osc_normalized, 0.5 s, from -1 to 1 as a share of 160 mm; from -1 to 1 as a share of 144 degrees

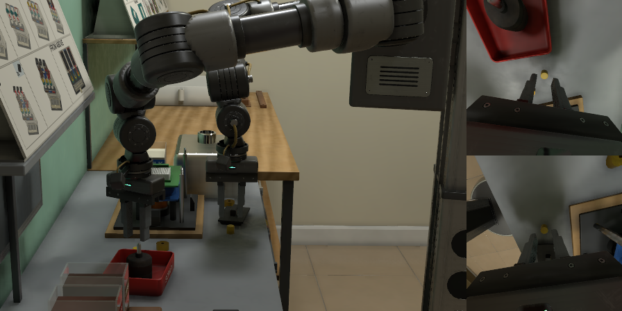R 377 62 811, 0 0 -100, 98 21 0, 29. L 536 233 811, 0 0 -100, 95 -30 0, 30. Base. Camera 101 1509 1333, 18 -95 -26, -98 -19 2

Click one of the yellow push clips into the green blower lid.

[0.003, 0.003, -0.168, 0.000, 0.000, 0.000, 0.47, 0.001, 0.001, -0.003, 0.000, 0.000, 0.000, 0.46, 0.000, 0.000, 0.000]
